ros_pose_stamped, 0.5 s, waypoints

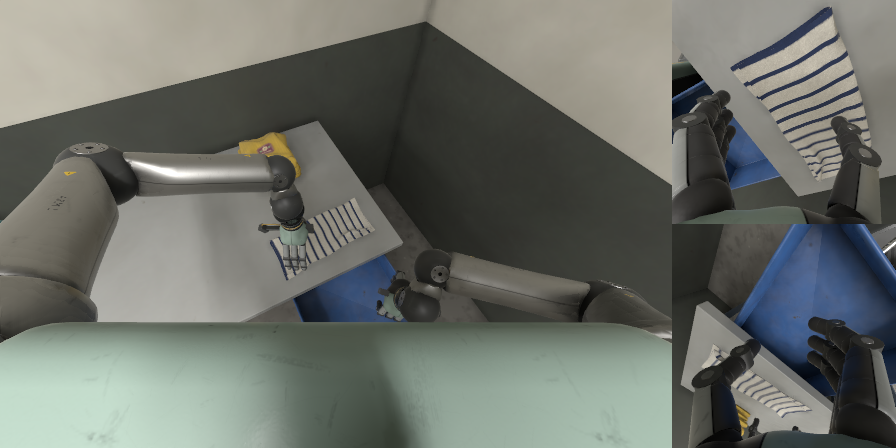R 294 -159 873, 32 1 -95, -90 31 -31, 55, tips 0 -37 145, 23 36 146, 0 36 147, -23 35 147. L 440 115 886, -1 0 -100, 100 -6 -1, 117, tips 0 67 146, 23 -68 147, 0 -68 148, -23 -68 147. Base. Head 0 60. Camera 120 -1 1585, 50 0 -87, 0 -100 0
right_pose: {position: {x: 0.2941, y: -0.1594, z: 0.8734}, orientation: {x: -0.582, y: 0.797, z: -0.092, w: 0.137}}
right_gripper: {position: 0.0553}
right_thumb: {thumb_x: 0.0000, thumb_y: -0.0373, thumb_z: 0.1449}
right_index: {index_x: 0.0230, index_y: 0.0357, index_z: 0.1462}
right_middle: {middle_x: 0.0000, middle_y: 0.0357, middle_z: 0.1467}
right_ring: {ring_x: -0.0230, ring_y: 0.0355, ring_z: 0.1468}
left_pose: {position: {x: 0.4400, y: 0.1146, z: 0.8859}, orientation: {x: -0.727, y: -0.687, z: 0.002, w: 0.004}}
left_gripper: {position: 0.1172}
left_thumb: {thumb_x: 0.0000, thumb_y: 0.0666, thumb_z: 0.1460}
left_index: {index_x: 0.0230, index_y: -0.0676, index_z: 0.1471}
left_middle: {middle_x: 0.0000, middle_y: -0.0683, middle_z: 0.1475}
left_ring: {ring_x: -0.0230, ring_y: -0.0675, ring_z: 0.1471}
base: {forward: 0.0000, left: 0.0000, turn_left: 0.000}
head: {pan: 0.001, tilt: 1.050}

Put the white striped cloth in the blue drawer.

right_pose: {position: {x: 0.3096, y: -0.1542, z: 0.8752}, orientation: {x: -0.560, y: 0.814, z: -0.093, w: 0.122}}
right_gripper: {position: 0.0567}
right_thumb: {thumb_x: 0.0000, thumb_y: -0.0375, thumb_z: 0.1449}
right_index: {index_x: 0.0230, index_y: 0.0364, index_z: 0.1462}
right_middle: {middle_x: 0.0000, middle_y: 0.0364, middle_z: 0.1467}
right_ring: {ring_x: -0.0230, ring_y: 0.0365, ring_z: 0.1468}
left_pose: {position: {x: 0.4563, y: 0.1076, z: 0.8857}, orientation: {x: -0.750, y: -0.661, z: 0.003, w: 0.000}}
left_gripper: {position: 0.1132}
left_thumb: {thumb_x: 0.0000, thumb_y: 0.0661, thumb_z: 0.1455}
left_index: {index_x: 0.0230, index_y: -0.0649, index_z: 0.1462}
left_middle: {middle_x: 0.0000, middle_y: -0.0655, middle_z: 0.1462}
left_ring: {ring_x: -0.0230, ring_y: -0.0652, ring_z: 0.1467}
base: {forward: -0.0001, left: -0.0001, turn_left: 0.000}
head: {pan: 0.002, tilt: 1.047}
